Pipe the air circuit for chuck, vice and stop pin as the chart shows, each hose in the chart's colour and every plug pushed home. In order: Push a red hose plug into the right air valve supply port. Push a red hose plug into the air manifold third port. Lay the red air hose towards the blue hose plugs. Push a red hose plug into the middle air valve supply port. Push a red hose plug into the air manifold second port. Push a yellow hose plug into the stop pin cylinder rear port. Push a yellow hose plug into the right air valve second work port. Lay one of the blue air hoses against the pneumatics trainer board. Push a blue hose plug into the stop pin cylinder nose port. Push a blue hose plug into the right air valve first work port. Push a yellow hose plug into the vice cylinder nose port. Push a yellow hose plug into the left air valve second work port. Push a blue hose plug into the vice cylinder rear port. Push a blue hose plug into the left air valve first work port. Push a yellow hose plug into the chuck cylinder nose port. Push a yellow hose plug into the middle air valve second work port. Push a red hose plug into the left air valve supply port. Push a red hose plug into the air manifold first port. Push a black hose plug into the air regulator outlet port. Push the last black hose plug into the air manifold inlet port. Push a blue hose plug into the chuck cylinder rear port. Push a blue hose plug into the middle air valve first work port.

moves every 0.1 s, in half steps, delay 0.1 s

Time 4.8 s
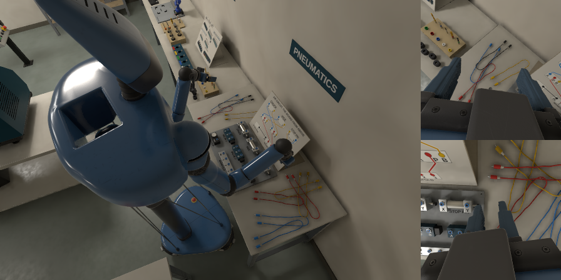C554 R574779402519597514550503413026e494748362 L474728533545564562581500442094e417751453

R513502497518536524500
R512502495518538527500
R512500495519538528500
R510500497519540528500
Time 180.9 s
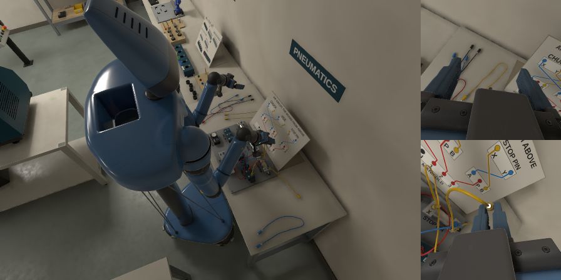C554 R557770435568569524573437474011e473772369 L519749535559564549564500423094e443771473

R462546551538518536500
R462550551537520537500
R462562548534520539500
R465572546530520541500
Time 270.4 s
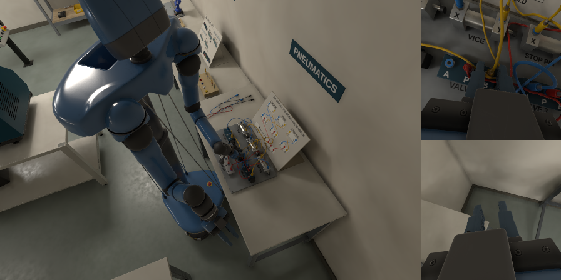C554 R497728298555564447431500428026e427750366 L521814446557577529546500411023e446750495

L511516507
L501522502
L490516495
L481506490
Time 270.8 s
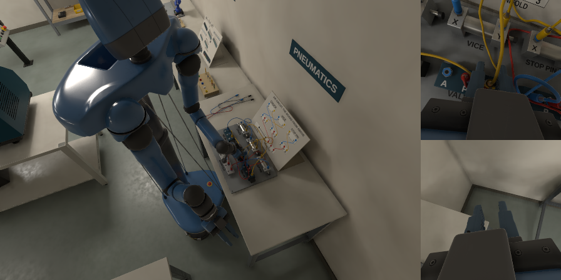C554 R497729298555564447431500428026e427750366 L522818447557577529546500411023e446750494

L473502487
L467500483
L471500485
L482500492
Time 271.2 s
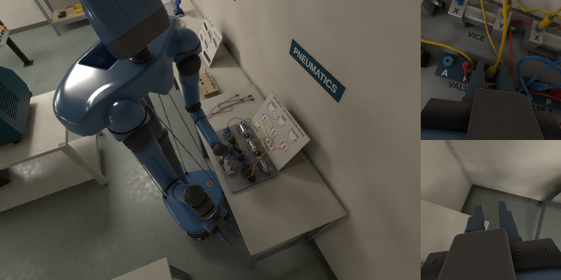C554 R498729298555564447431500428026e427750366 L517818444557576529545500411023e448750495

L492498497
L497494500
L504490502
L508488503
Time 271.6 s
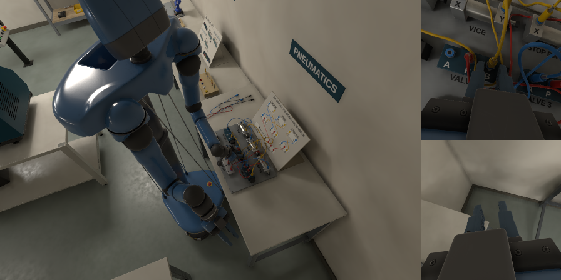C554 R497729298555564447431500428026e427750366 L516817444557577529546500411023e448750496

L507494505
hold
hold
hold
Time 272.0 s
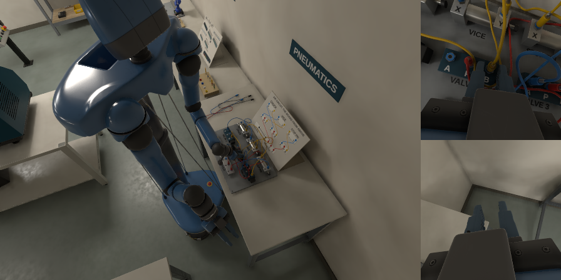C554 R497729298555564447431500428026e427750366 L517816444557577529546500411023e448750496

L501500502500500500478
hold
L498500501
hold
hold
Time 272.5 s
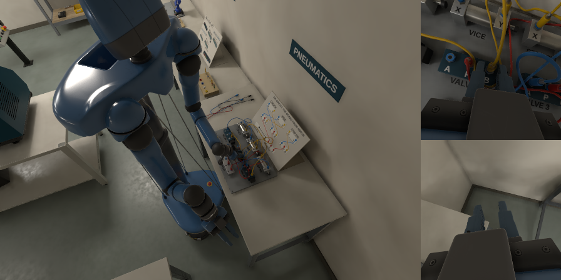C554 R497729298555564447431500428026e427750366 L517816444557577529546500411012e448750496

L500500500
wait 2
L500506500
L500512500
L500520500
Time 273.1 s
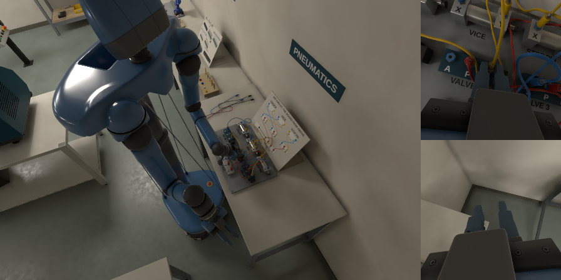C554 R497728298555564447431500428026e427750366 L517816444558576530546500411012e448750496

L500522500
hold
L500520503
hold
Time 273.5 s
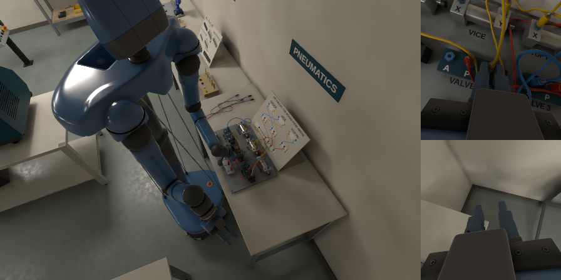C554 R497728298555564447431500428026e427750366 L517817444559575530546499411012e448750495

hold
L500510503498500507515
L500502503
hold
hold
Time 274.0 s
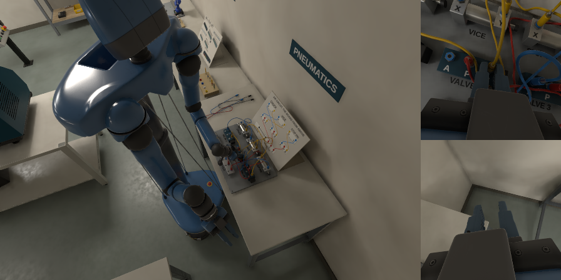C554 R498729298555565447431500428026e427751366 L517817444557576530546500411026e448750496

hold
L499498498500500500500
L500498500
hold
